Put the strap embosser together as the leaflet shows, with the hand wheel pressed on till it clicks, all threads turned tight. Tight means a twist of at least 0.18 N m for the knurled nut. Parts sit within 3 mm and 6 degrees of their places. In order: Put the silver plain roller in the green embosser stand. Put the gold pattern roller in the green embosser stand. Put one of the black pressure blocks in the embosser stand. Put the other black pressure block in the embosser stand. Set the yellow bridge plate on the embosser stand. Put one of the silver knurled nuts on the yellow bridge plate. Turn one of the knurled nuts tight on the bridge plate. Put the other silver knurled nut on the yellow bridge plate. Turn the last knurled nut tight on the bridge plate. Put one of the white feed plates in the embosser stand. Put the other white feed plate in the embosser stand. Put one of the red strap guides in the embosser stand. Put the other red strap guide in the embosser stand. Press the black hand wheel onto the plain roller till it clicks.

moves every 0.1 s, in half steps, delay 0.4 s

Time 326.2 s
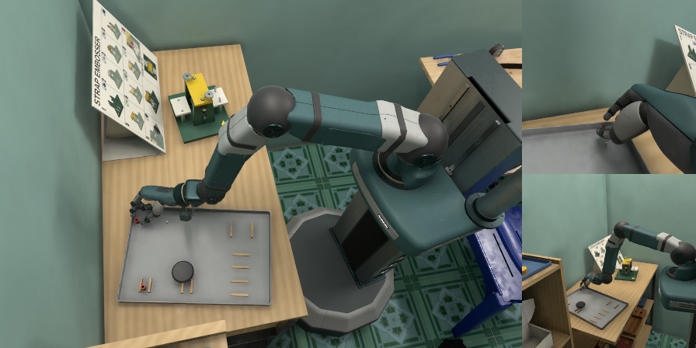C560 R430763355446573458419471552005t516532624i516562626m507543574e513652367

hold
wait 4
R500496500
R502494499
hold
R504498499
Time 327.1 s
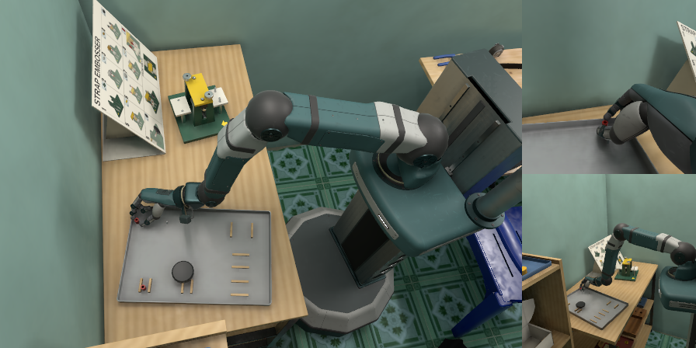C560 R430765355446573458419470551005t516532624i516562626m507543574e512655366

R502502499
hold
R500504500
hold
R504502499
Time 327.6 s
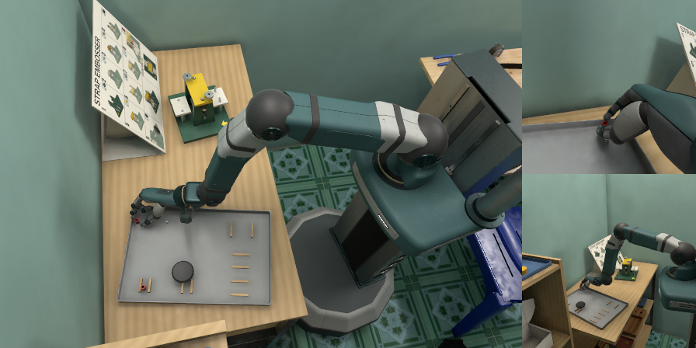C560 R431765355446573458419470551005t516532624i516562626m507543574e513654366

R506500498
R505500496
R505500496500500500500
hold
hold
